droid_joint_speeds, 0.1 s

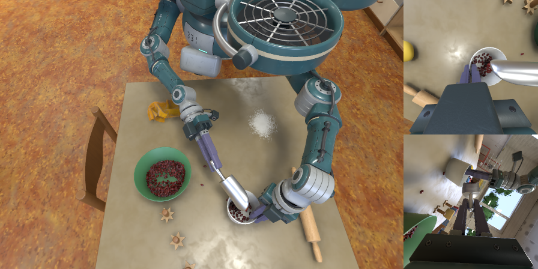R joints 68 -15 -84 63 -159 16 -68, 395 301 709, 41 89 -19, -29 32 90, 14. L joints 91 64 -87 47 99 -81 -17, 411 461 638, 26 -13 -96, 0 -99 13, 4. Torso joints 223. Camera 580 422 1249, -37 -34 -86, -67 74 0

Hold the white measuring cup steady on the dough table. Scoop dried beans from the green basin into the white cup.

[-0.14, 0.03, 0.04, -0.05, -0.33, -0.25, -0.19, 1.00, 0.00, 0.01, 0.00, 0.01, 0.00, 0.00, 0.00, 1.00, 0.000]
